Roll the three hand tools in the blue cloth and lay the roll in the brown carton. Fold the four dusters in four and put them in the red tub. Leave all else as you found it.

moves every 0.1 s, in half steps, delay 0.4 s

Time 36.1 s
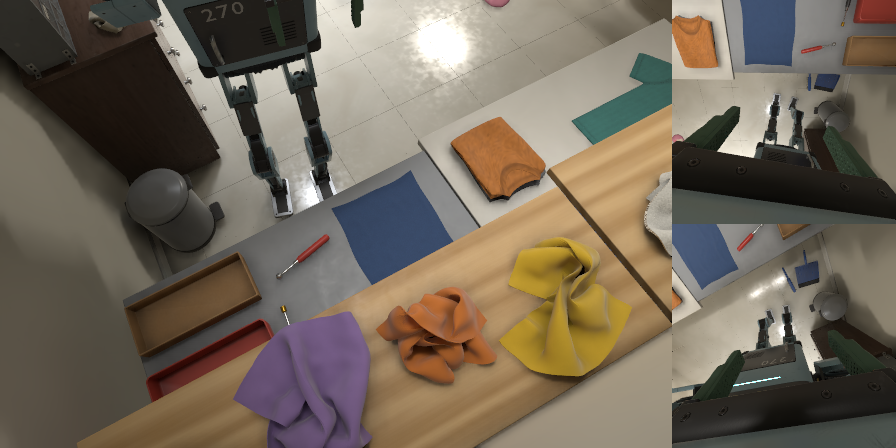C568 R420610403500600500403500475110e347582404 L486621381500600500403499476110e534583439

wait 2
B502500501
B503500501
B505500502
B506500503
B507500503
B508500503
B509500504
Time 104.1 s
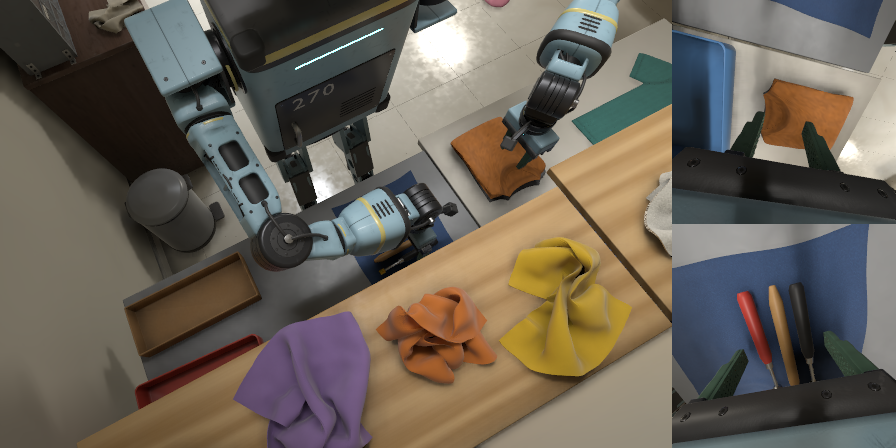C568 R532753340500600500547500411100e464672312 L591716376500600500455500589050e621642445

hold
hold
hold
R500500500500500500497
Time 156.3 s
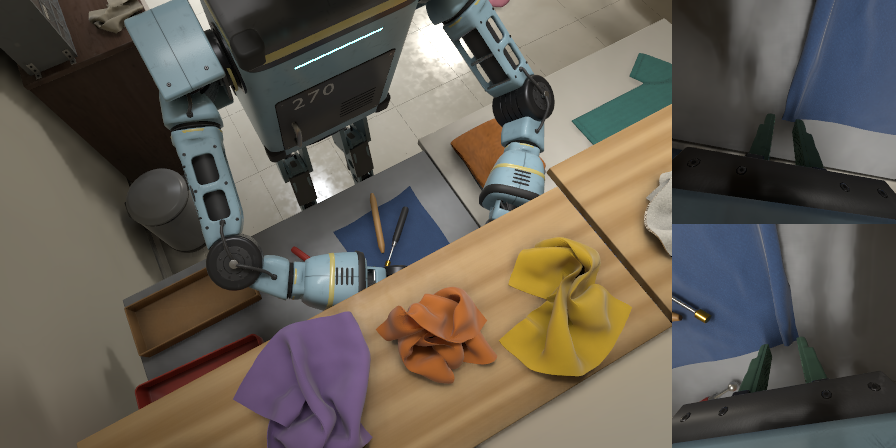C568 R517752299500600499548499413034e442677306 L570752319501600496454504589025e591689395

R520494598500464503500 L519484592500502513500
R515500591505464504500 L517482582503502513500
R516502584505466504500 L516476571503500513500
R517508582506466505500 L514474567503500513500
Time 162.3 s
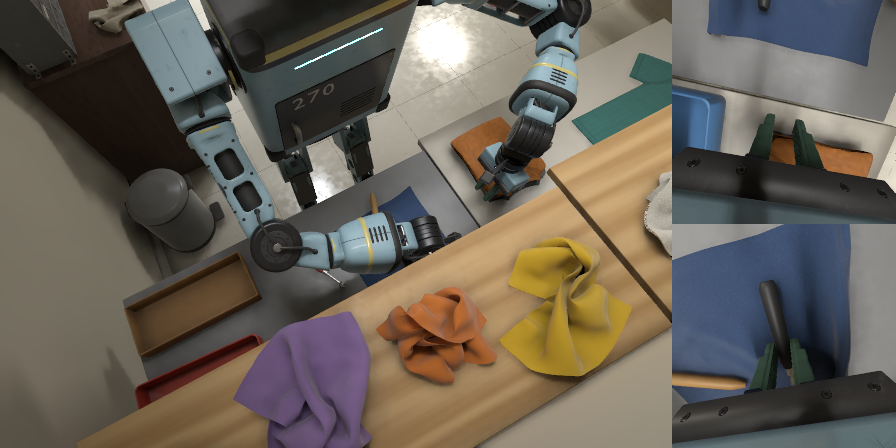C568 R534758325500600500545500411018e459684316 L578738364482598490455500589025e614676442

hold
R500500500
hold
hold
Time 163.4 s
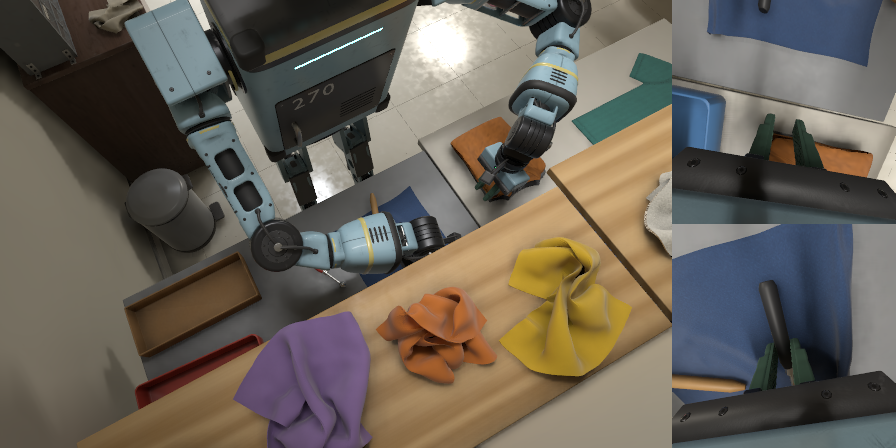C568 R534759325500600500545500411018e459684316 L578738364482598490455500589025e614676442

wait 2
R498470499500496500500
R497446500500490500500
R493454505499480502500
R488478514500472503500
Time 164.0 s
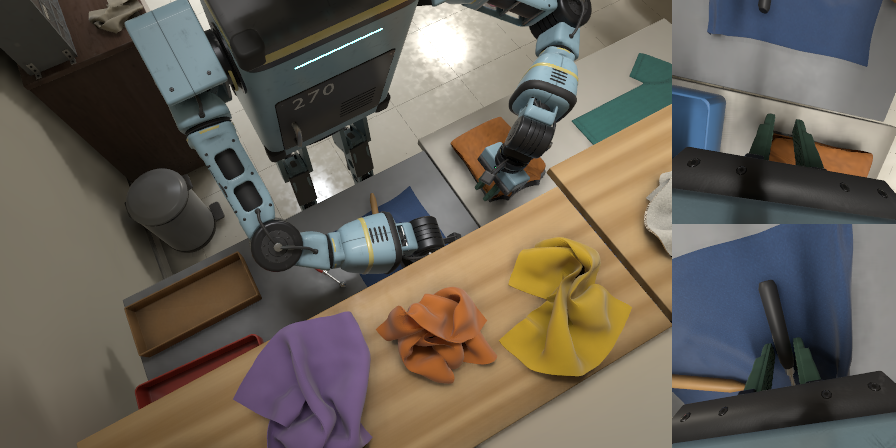C568 R534759325500600500545500411026e459684316 L578738364482598490455500589025e614676442

R485488521502468501500
R480492527502466501500
R476494532500466500500
R476494535500466500500
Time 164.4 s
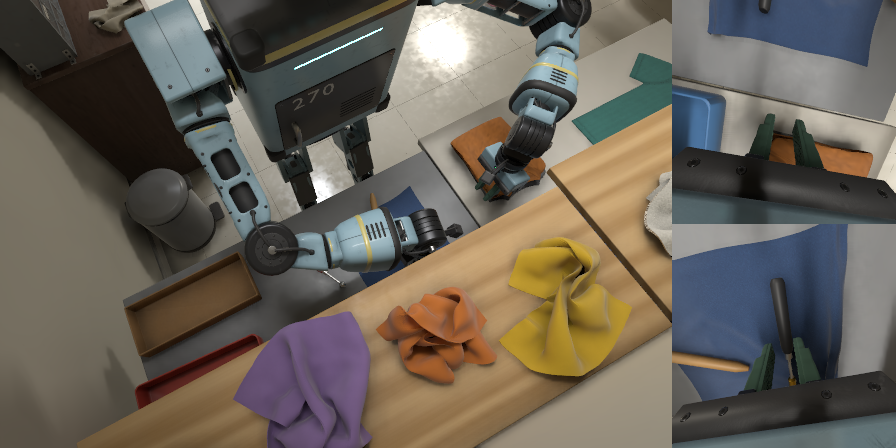C568 R533751325500600500555500416026e458681314 L578738364482598490455500589025e614676442

R475496536500466500500
R475496536500466500500
R476498535502466501500
R477500533502464501500
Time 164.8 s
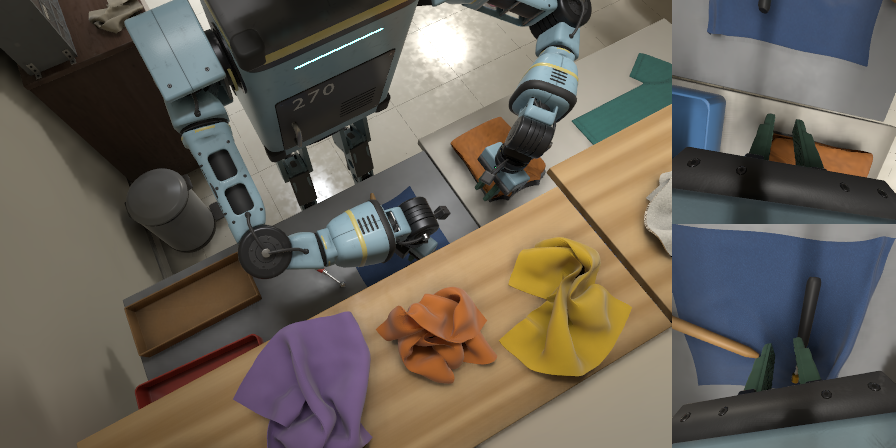C568 R528749332500600500574500433026e455680312 L578738364482598490455500589025e614676442

R479502532500466500500e497492495
R479502532500466500500
R480502533502466501500
R479504534502466501500
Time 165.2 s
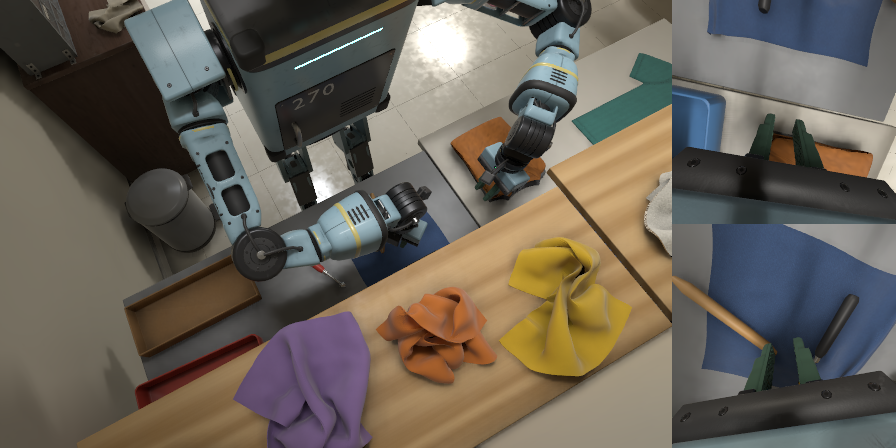C568 R523748339500600500588500452026e453679310 L578738364482598490455500589025e614676442

R476506535500466500500
R476506535500466500500
R477508533500468500500
R480508533500470500500
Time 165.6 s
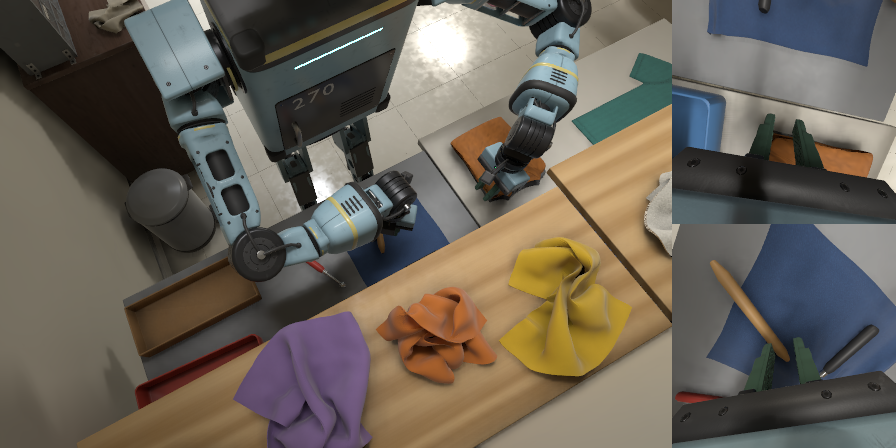C568 R519749346500600500597500477026e452678309 L578738364482598490455500589025e614676442

R486506522500480500500
hold
hold
hold
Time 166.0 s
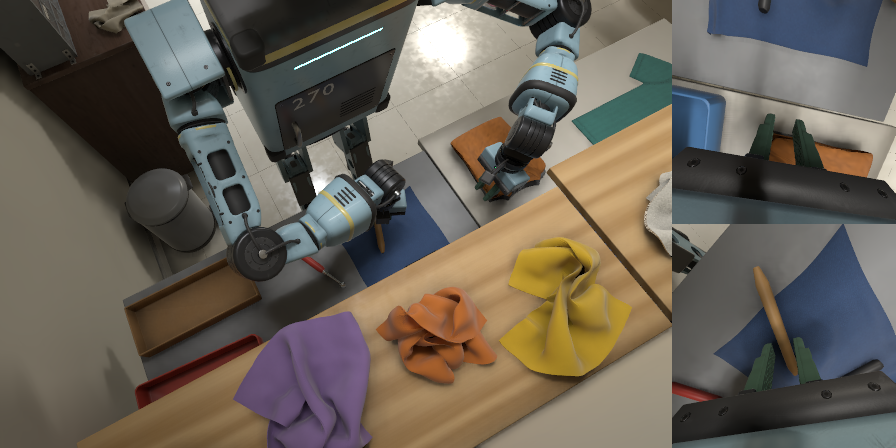C568 R513750354500600500600500506026e452678310 L578738364482598490455500589025e614676442

R500510500502500501507
R500522500
R501526498
R501526498
R500526500
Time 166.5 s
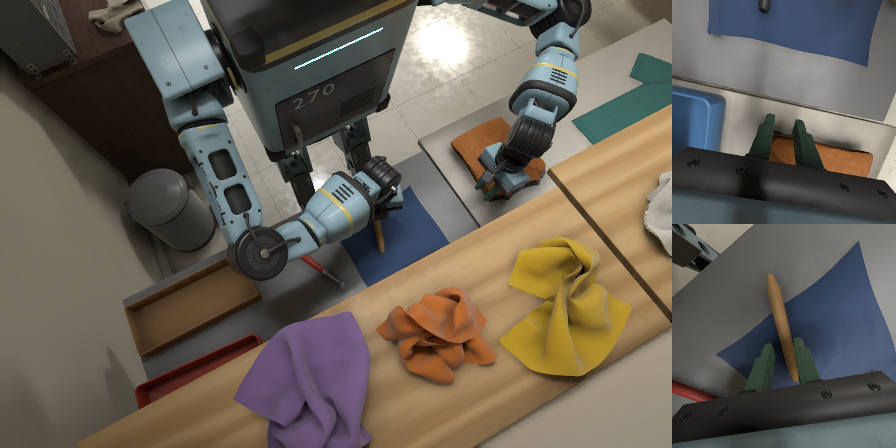C568 R512751356500600500599500512026e452679310 L578738364482598490455500589025e614676442

R500524500
R500514500
R500504500
hold
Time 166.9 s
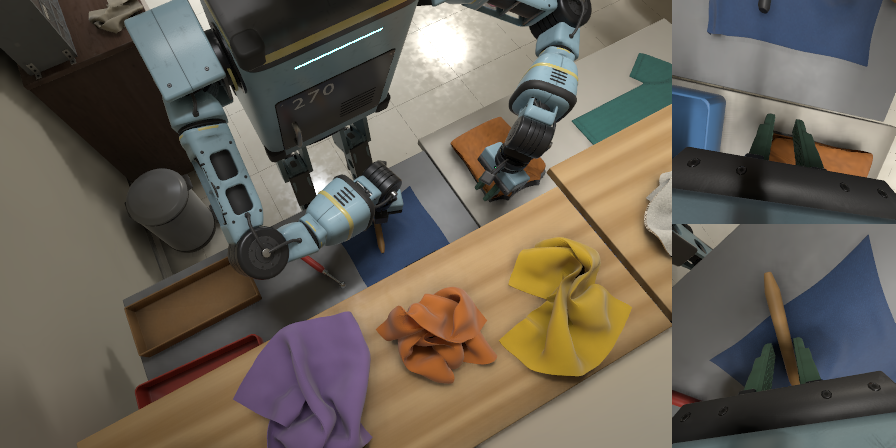C568 R512755356500600501599500512026e452681311 L578738364482598490455500589025e614676442

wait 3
R500500500500500500496
hold
R500500500500500500496
R500500500500500500496
hold
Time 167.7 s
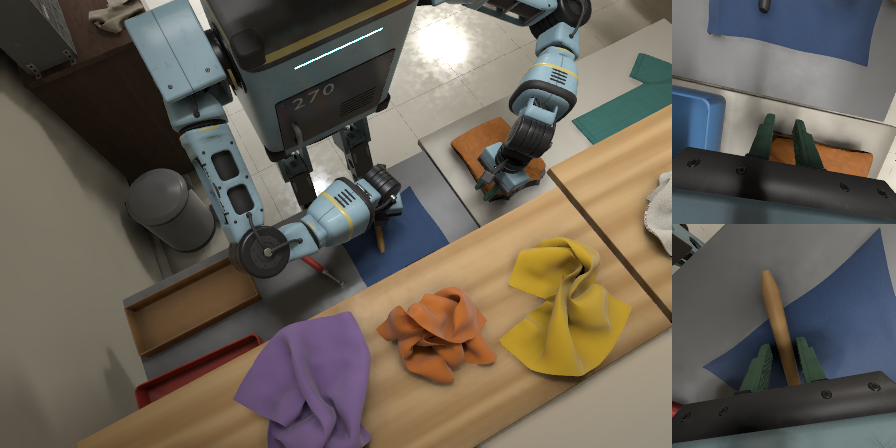C568 R512759356500600500599500512033e452683312 L578738364482598490455500589025e614676442

R500500500500500500496
hold
R500500500500500500496
hold
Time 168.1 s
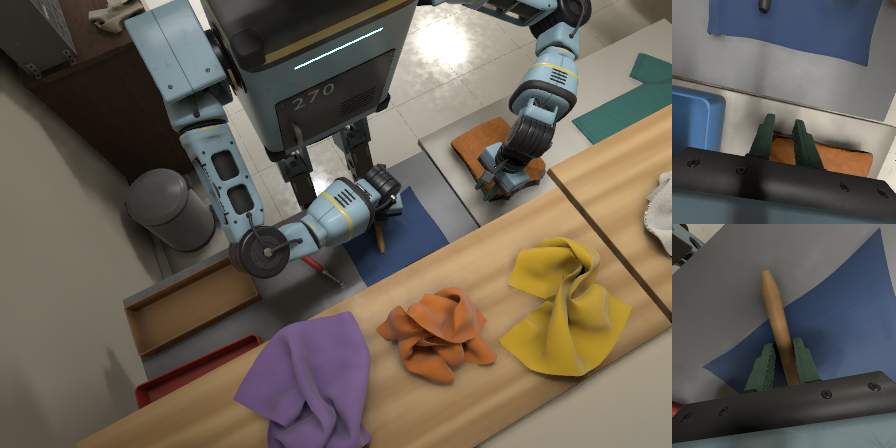C568 R512759356500600500599500512025e452683312 L578738364482598490455500589025e614676442

R500500500500500500496
hold
hold
hold
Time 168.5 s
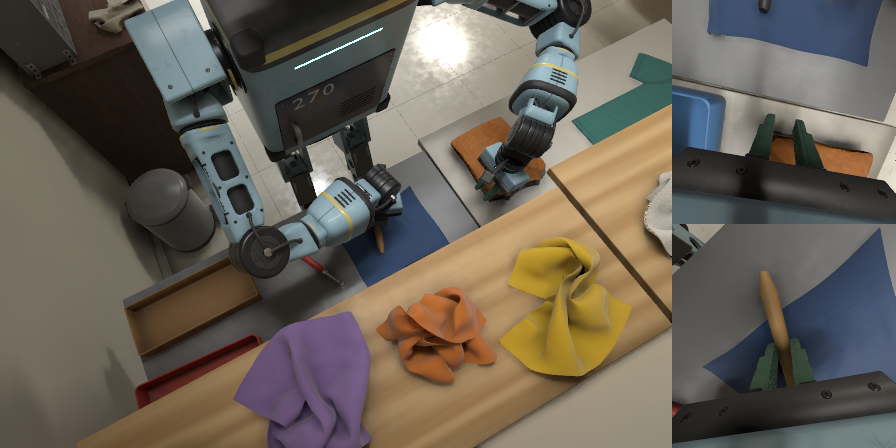C568 R512759356500600500599500512017e452683312 L578738364482598490455500589025e614676442

hold
R505472494500502500500
R509448489500508500500
R511460483500520500500
R511486483500530500500
R513496482500534500500
R514496480500536500500
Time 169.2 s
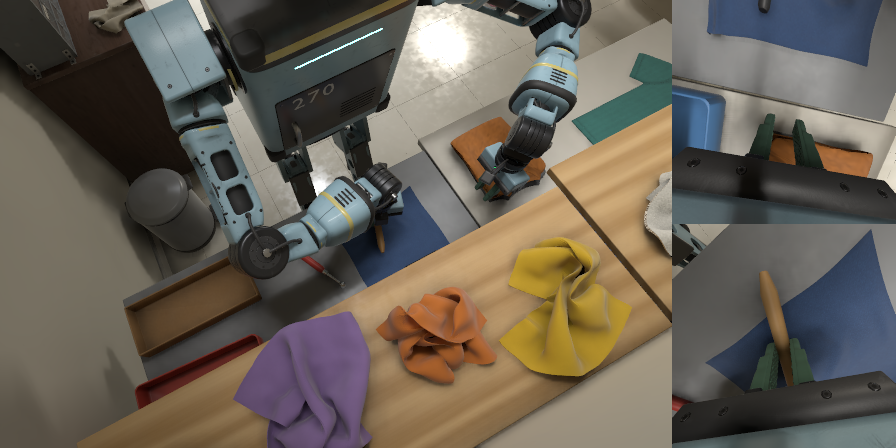C568 R513755355500600500599500510017e452682311 L578738364482598490455500589025e614676442

R514496478498536499500
R514498478498534499500e503498500
R516498477500534500500
R516498477500536500500
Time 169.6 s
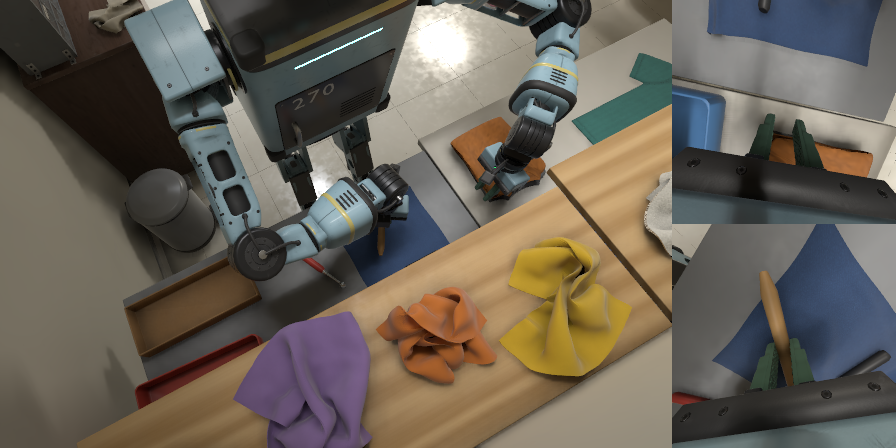C568 R515752352500600501600500491017e451680310 L578738364482598490455500589025e614676442

R515500476500536500500
R515500476500534500500
R516500474500536500500
R518500476500536500500
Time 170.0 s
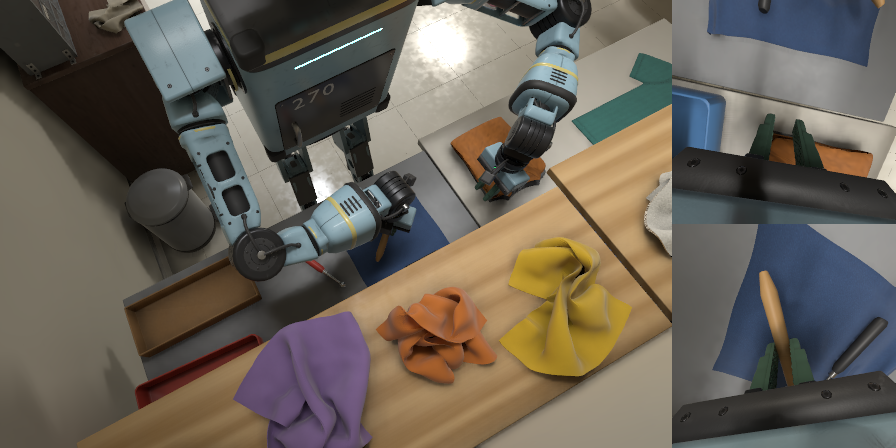C568 R518751347500600500594500465017e451681311 L578738364482598490455500589025e614676442

R519502471500534500500
R520504470498534499500
R520508470498536499500
R519512471500536500500
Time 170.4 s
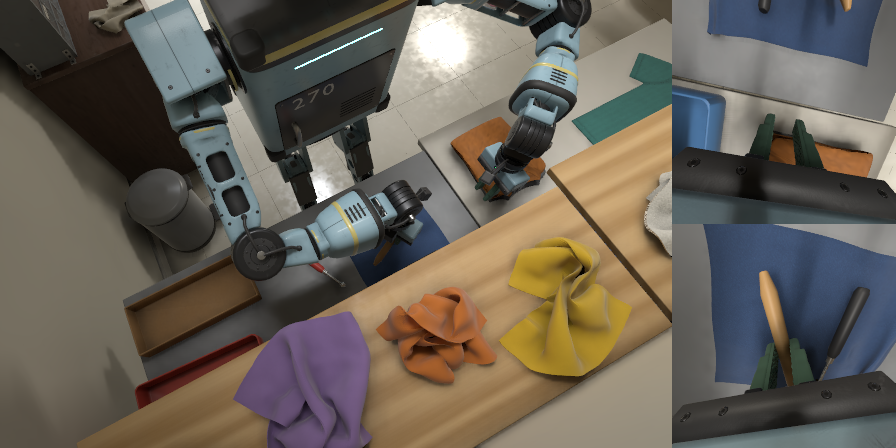C568 R522751341500600500578500438017e452682312 L578738364482598490455500589025e614676442

R512526476500530500500
R509536484498524499500
R504528493498514499500
hold
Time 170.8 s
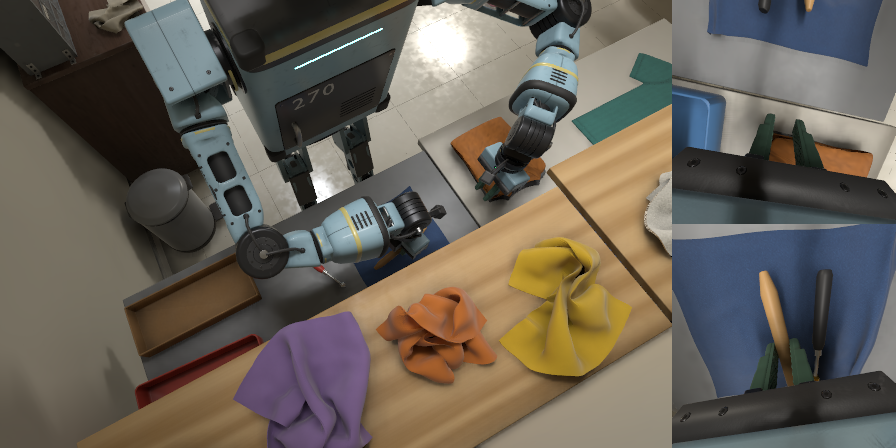C568 R527752334500600500558500419017e453684313 L578738364482598490455500589025e614676442

R500500500500500500500
hold
hold
R500502500
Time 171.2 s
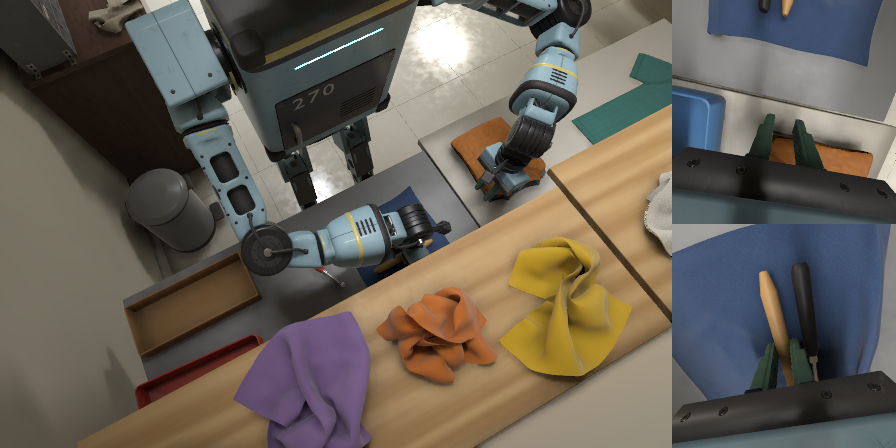C568 R528758331500600500546500411017e454687316 L578738364482598490455500589025e614676442

hold
R500504500
R500504500
R500506500
hold
R500504500
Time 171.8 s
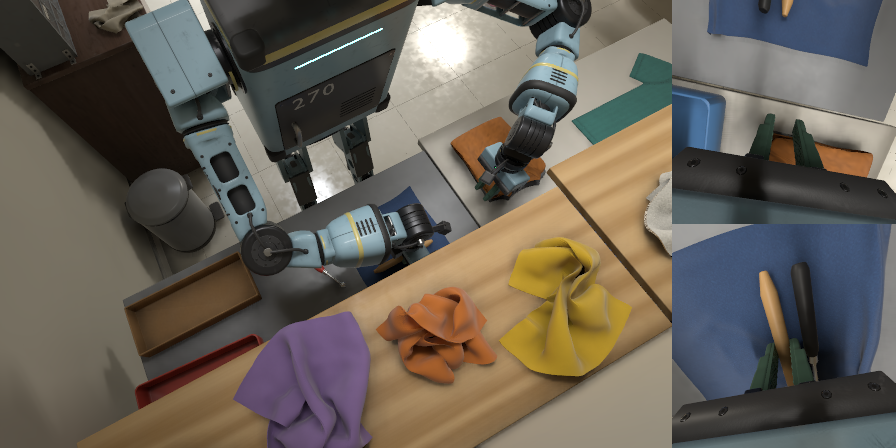C568 R528758331500600500546500411017e454687316 L578738364482598490455500589025e614676442

R500504500
R500506500
R500500500
hold
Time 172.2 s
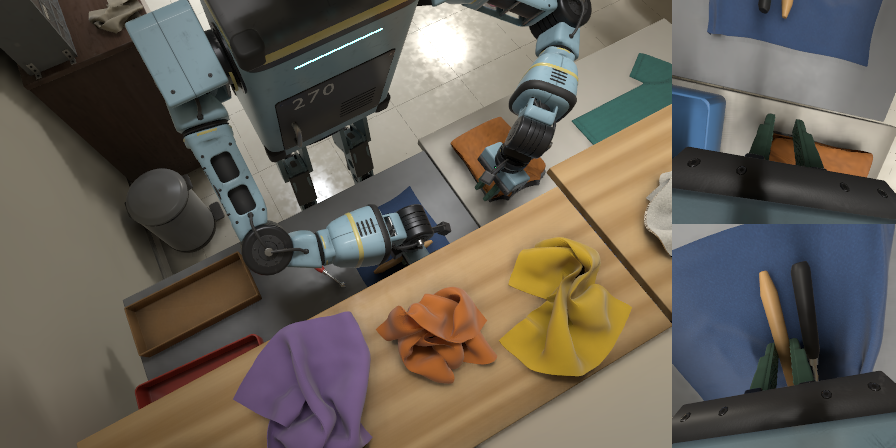C568 R528759331500600500546500411017e454687316 L578738364482598490455500589025e614676442

hold
hold
hold
hold
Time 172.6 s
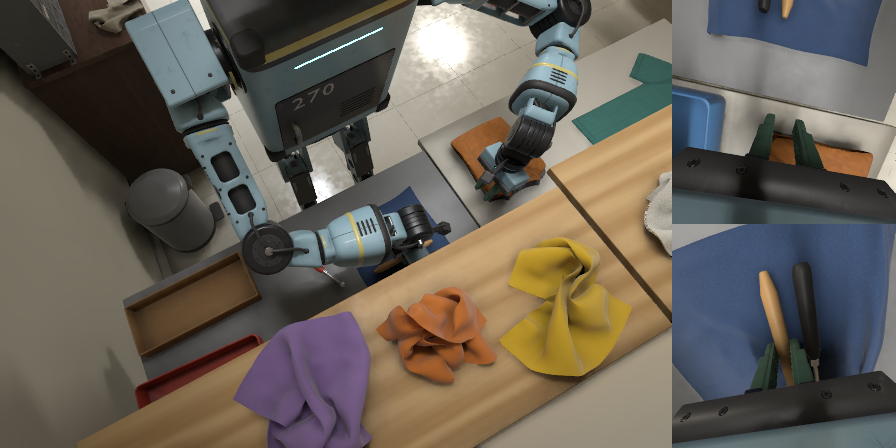C568 R528759332500600500546500411017e454687316 L578738364482598490455500589025e614676442

R498500499500500500510
R498500499500502500507
R500500500
hold
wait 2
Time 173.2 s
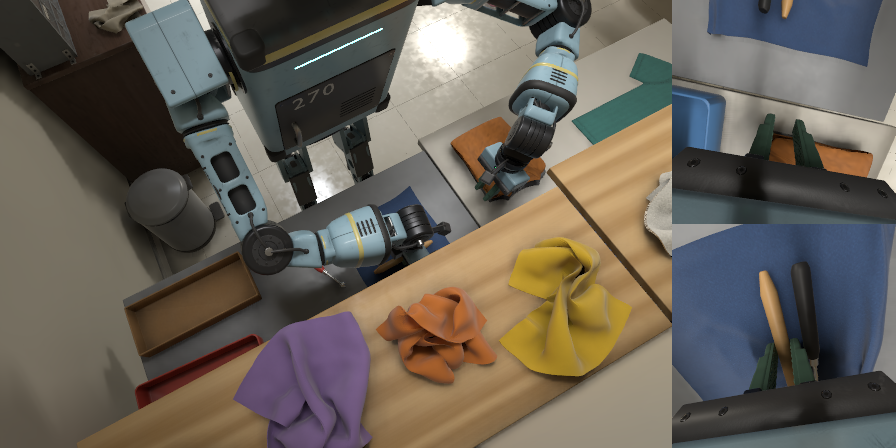C568 R528760331500600500546500411025e454687316 L578738364482598490455500589025e614676442

R498468499500502500500
R493438499500508500500
R478446495500520500500
R461474496502530501500
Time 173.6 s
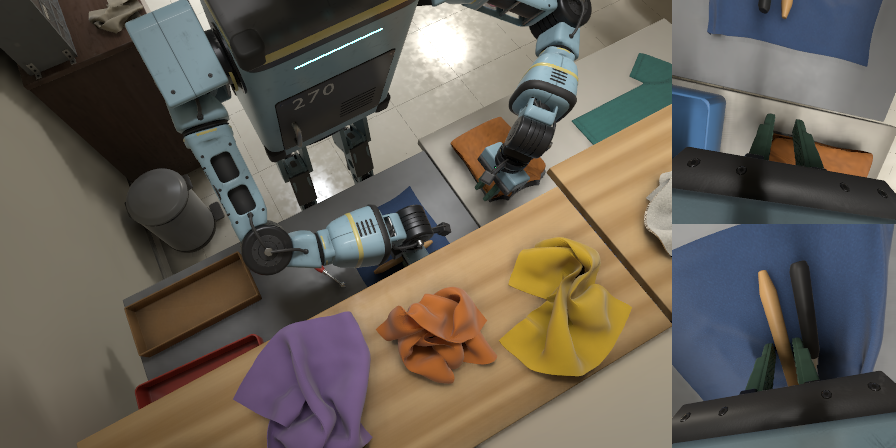C568 R528760331500600500545500411024e454687316 L578738364482598490455500589025e614676442

R441488495502536501500
R429490495500536500500
R419492494500536500500
R414494496500536500500
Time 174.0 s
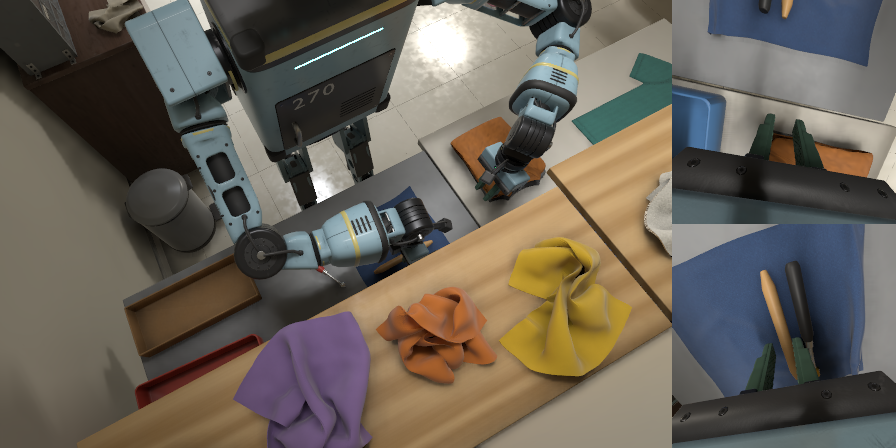C568 R526750331500600500538500408024e451685313 L578738364482598490455501589025e614675442

R420496496500536500500e423498493
R426498495502536501500
R434500494500536503500
R439502495499536502500
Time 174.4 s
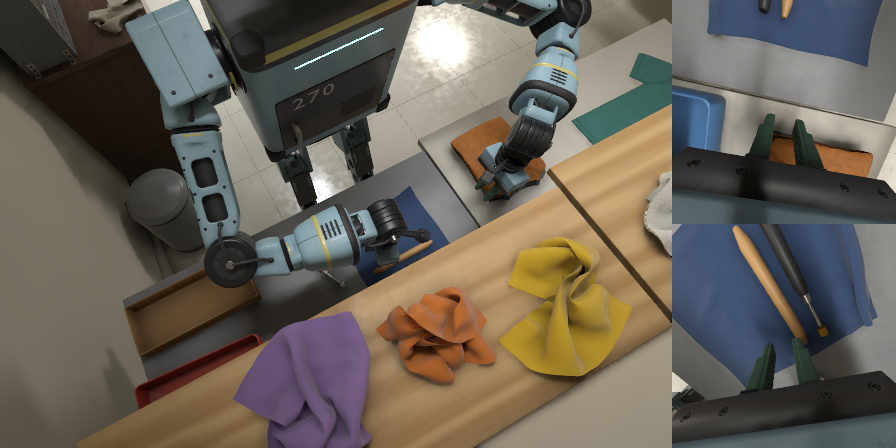C568 R511748330500600500512500401024e436686310 L578738364482598490455500589025e614676442

R440504497500536500500
R440506497500536500500
R441508495500534500500
R443510496500534500500
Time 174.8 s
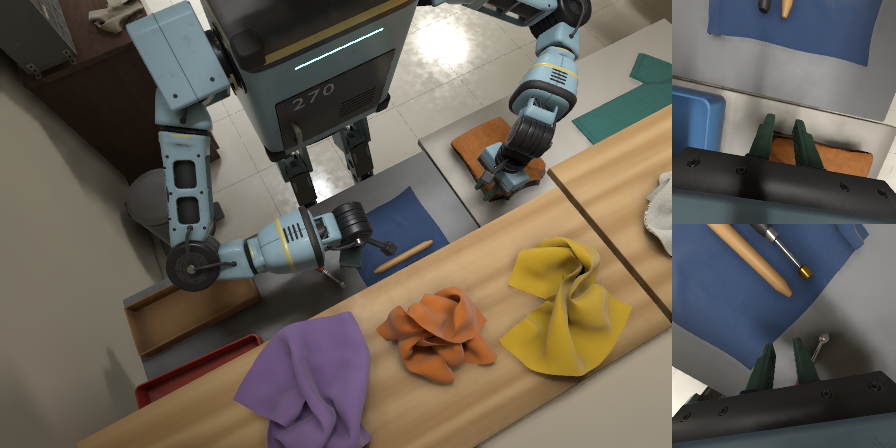C568 R496747329500600500487500401024e420686310 L578738364482598490455500589025e614676442

R446512496500536500500
R450514494500534500500
R469508497500520500500
hold
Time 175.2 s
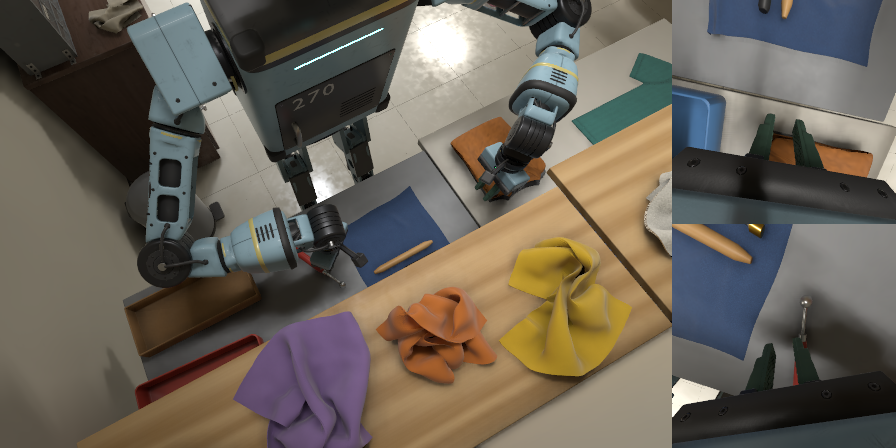C568 R483748328500600500460500408024e406686312 L578738364482598490455500589025e614676442

hold
hold
hold
R500514500500500500509
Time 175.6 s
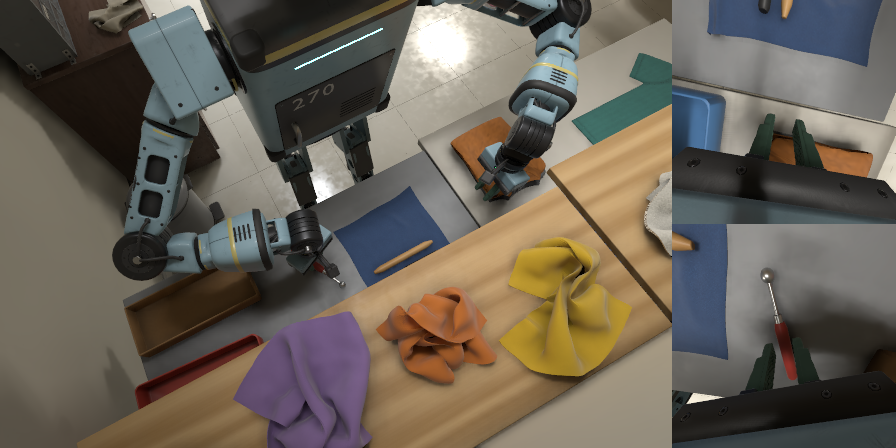C568 R471751327500600500438500421024e395685316 L578738364482598490455500589025e614676442

R500526500
R499528502
R500526500
R500528500
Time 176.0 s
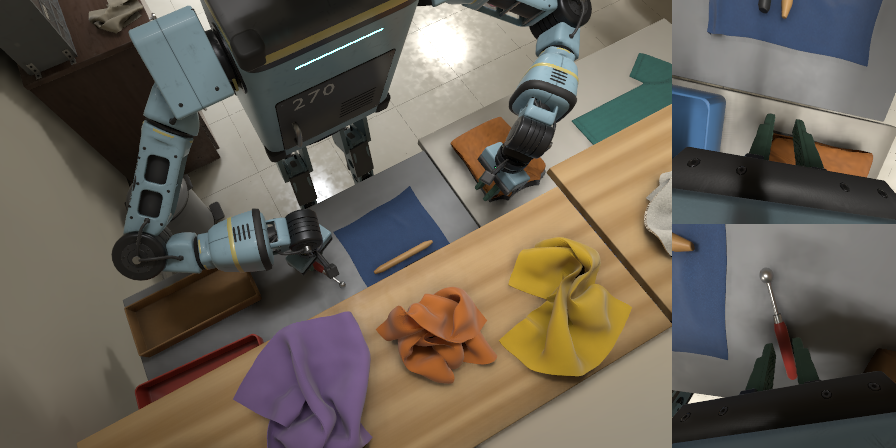C568 R471751327500600500438500421024e395685316 L578738364482598490455500589025e614676442

R500526500e504504501
R500516500
R500504500500500500500
hold
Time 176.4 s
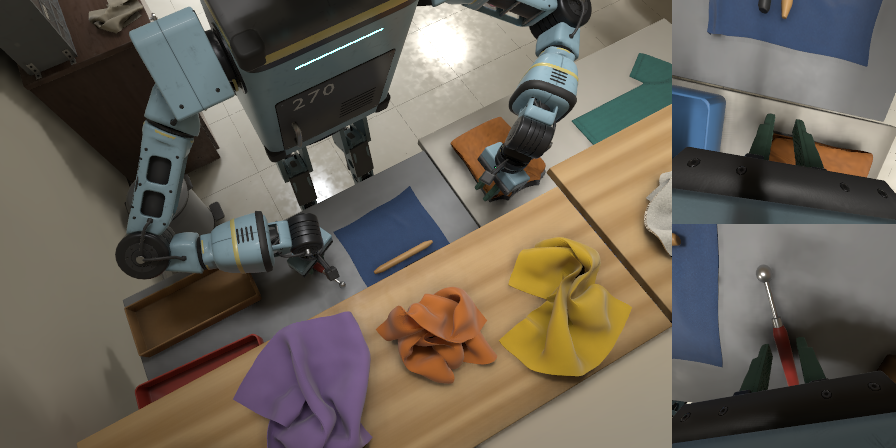C568 R471756327500600500438500422033e396687317 L578738364482598490455500589025e614676442

hold
R500500500500500500496
hold
R500500500500500500496
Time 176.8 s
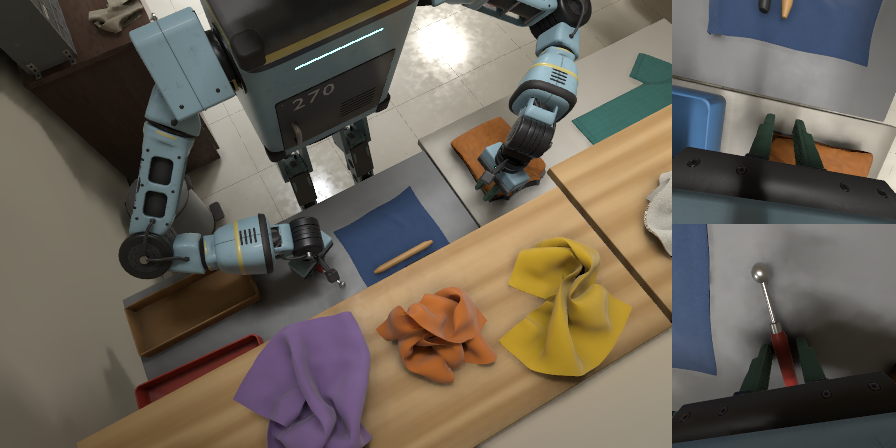C568 R471760327500600500438500421033e396688317 L578738364482598490455500589025e614676442

hold
R500500500500500500496
hold
R500500500500500500496
